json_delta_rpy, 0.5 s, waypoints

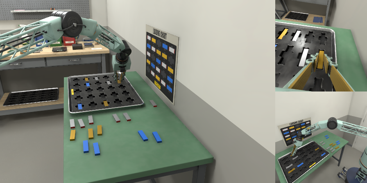R 864 851 35, 1 57 -82, 100 -1 0, 24. Base. Camera 534 -812 651, 26 88 -39, 96 -28 0

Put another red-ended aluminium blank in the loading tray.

{"arm": {"position": {"x": -0.4, "y": -5.5, "z": 23.9}, "rotation": {"roll": -0.5, "pitch": 0.2, "yaw": 0.2}}, "base": {"forward": 0.1, "left": 0.0, "turn_left": 0.0}}
